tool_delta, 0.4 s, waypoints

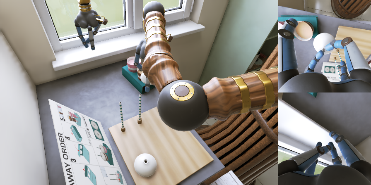R -255 516 854, 0 100 0, -96 0 -29, 0, tips 0 27 160, 32 5 189, -1 35 190, -32 3 189. L 60 545 637, 1 100 -1, 99 -1 -14, 14, tips 0 17 163, 116 0 177, 0 -17 162, -116 0 177. Base. Camera 1585, 1 74 68, 100 -1 0

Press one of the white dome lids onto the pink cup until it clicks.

R500500500t500501499i500500500m500498499r500500501 L623393494501501500486t500496497i500500500m499506496r500500500
